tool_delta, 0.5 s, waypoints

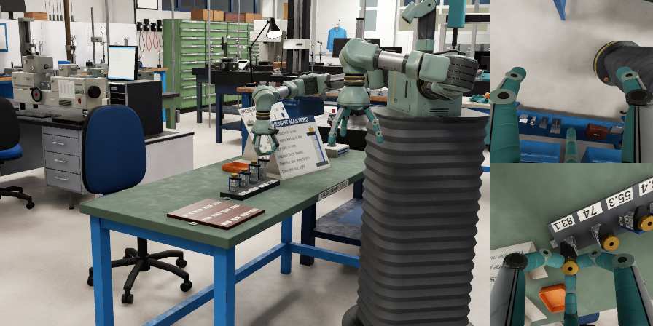R 77 467 2270, 0 100 0, -100 0 -7, 20, tips 0 -20 132, 15 8 133, -16 8 132. L 315 279 1634, 0 100 0, -13 0 99, 142, tips 0 82 147, 71 -41 147, -71 -41 147. Base. Camera 582, 0 22 98, 100 -1 0

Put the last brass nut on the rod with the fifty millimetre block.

R498500506500500500485t500503498i495497498m505498498 L500501500500500500500 B500500500
